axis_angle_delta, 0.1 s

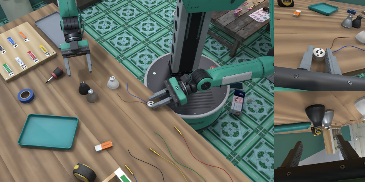R 364 -593 86, 90 13 -41, -15 99 0, 74. L 500 -310 21, 24 -94 -26, -97 -25 1, 26. Camera 1071 -414 887, -59 4 -81, 9 100 -2

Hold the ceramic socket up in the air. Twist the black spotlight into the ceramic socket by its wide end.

right position: 0.2 0.0 -0.3
left position: 0.0 0.0 -0.4; rotation: 0.91 0.42 -0.01 0.6; gripper: 1.7
